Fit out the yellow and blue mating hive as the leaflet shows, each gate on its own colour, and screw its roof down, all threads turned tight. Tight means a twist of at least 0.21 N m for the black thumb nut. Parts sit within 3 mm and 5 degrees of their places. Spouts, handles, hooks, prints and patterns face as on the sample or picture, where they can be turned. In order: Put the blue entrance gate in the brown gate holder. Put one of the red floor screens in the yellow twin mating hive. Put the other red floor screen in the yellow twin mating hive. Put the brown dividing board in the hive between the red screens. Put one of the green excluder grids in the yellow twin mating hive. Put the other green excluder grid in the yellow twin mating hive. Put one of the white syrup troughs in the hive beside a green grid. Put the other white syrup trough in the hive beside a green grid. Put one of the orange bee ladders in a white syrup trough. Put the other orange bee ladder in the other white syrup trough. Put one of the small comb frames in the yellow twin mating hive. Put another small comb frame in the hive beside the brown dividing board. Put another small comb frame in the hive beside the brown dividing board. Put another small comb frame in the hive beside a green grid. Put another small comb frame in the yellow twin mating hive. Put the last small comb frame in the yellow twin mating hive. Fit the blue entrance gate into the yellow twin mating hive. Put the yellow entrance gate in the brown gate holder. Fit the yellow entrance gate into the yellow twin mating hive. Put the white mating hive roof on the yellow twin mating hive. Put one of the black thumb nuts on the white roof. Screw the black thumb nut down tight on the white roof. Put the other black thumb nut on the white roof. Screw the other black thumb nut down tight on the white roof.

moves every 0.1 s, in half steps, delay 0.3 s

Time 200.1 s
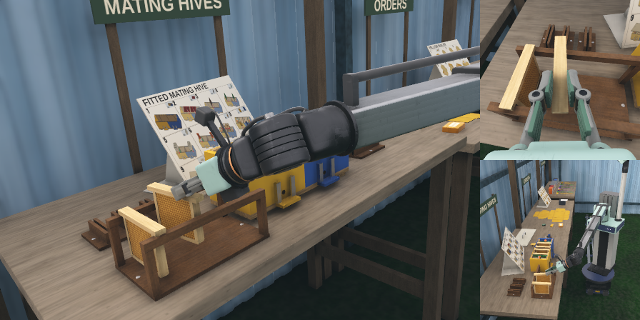C519 R470562410430545556563500578019e531537388

R583408576502516501500
R579408578502514501500
R573408583500512500500
R566414588
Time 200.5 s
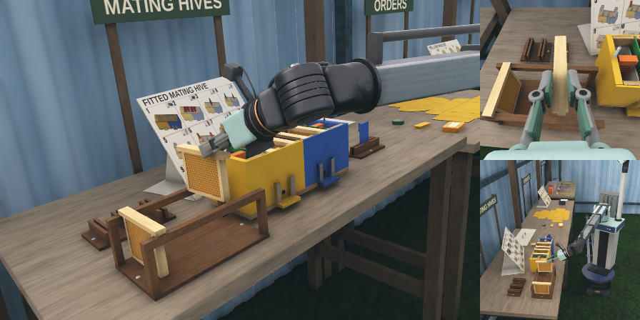C519 R485545423436545562570500572019e544520398

R560438596
R557468604
R557498614
R558516619
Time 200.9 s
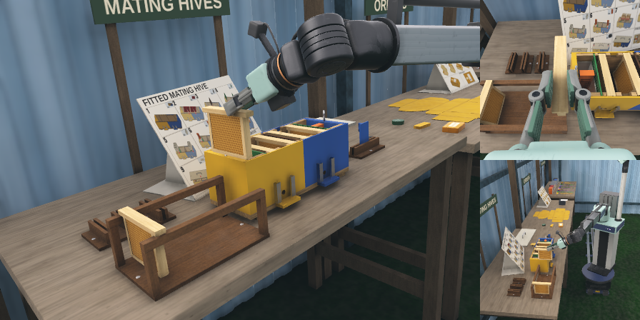C519 R497531437439545565573501568019e554508410

R557528624
R555530620
R546526598
R532518570
